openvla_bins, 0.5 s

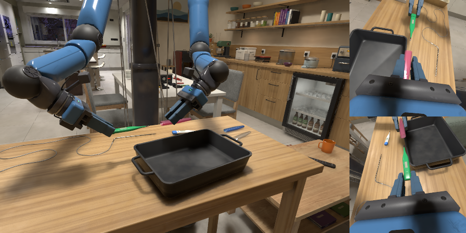R -190 35 585, 66 50 56, 46 31 -83, 20. L -10 5 673, -70 70 -13, -47 -31 83, 20. Base. Camera 352, 3 -94 -34

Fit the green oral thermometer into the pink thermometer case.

167 123 147 130 128 128 0 128 128 128 128 128 128 0 128 128 128
